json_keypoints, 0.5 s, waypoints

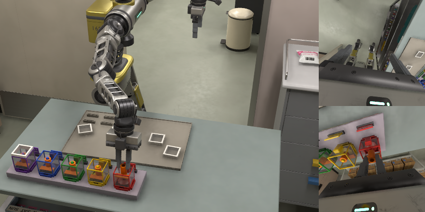R 281 -796 117, 1 -23 -97, 100 0 1, 21. L 400 -53 307, 0 0 -100, 0 -100 0, 110. Base. Camera 676 -1867 1123, -20 80 -56, 97 24 0
{"right": {"points": [279.2, -768.2, 233.7, 260.1, -795.7, 116.7, 301.1, -795.9, 117.3]}, "left": {"points": [399.5, -52.9, 426.8, 399.7, -117.8, 306.7, 399.6, 12.2, 306.8]}, "base": [0.0, 0.0, 0.000]}

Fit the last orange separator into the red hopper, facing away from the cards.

{"right": {"points": [281.8, -767.0, 206.5, 264.0, -795.0, 89.8, 299.1, -795.2, 89.8]}, "left": {"points": [399.7, -52.9, 426.7, 399.7, -117.8, 306.7, 399.7, 12.2, 306.8]}}
